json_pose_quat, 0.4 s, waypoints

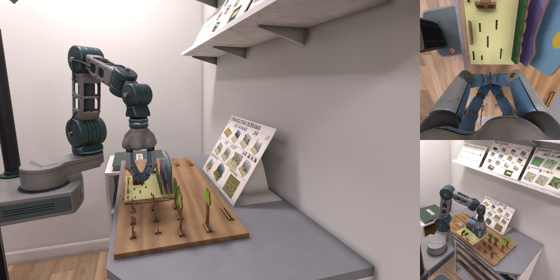R 356 -192 118, 0 -1 -100, 59 -81 1, 5, tips 0 -11 156, 13 0 156, 0 13 156, -11 0 157. Base. Camera 200 -1030 410, 42 88 -20, 90 -43 1
{"arm": {"position": [0.356, -0.192, 0.118], "rotation": [0.004, 0.951, 0.308, 0.000], "gripper": 0.005, "thumb": [0.000, -0.011, 0.156], "index": [0.013, 0.000, 0.156], "middle": [0.000, 0.013, 0.156], "ring": [-0.011, 0.000, 0.157]}, "base": [0.000, 0.000, 0.000]}

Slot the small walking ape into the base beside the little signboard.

{"arm": {"position": [0.356, -0.097, 0.093], "rotation": [0.000, 0.953, 0.304, 0.000], "gripper": 0.000, "thumb": [0.000, -0.001, 0.151], "index": [-0.002, 0.000, 0.147], "middle": [0.000, -0.003, 0.147], "ring": [0.005, 0.000, 0.147]}, "base": [0.000, 0.000, -0.001]}
